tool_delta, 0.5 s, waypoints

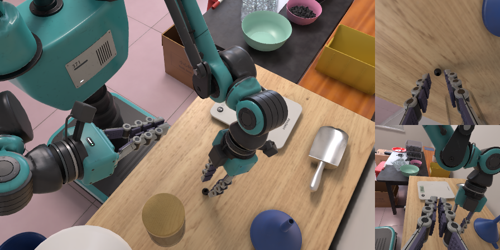R -58 473 291, 72 39 57, 62 1 -78, 4. L 54 660 255, -27 96 -12, 39 0 -92, 29. Camera 710, 0 85 53, 100 0 0

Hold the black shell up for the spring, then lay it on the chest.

R499500503501501498501 L501499502500500500500
